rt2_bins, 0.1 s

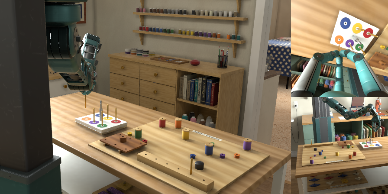R 610 280 1002, 0 -1 -100, -50 -87 1, 0, tips 0 -9 152, 7 4 152, -7 4 152. Base. Camera -633 -582 1404, 88 39 -27, 42 -91 2

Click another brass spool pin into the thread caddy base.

0 128 129 122 128 128 128 247 128 128 128 128 128 128 128 128 128 128 128 128
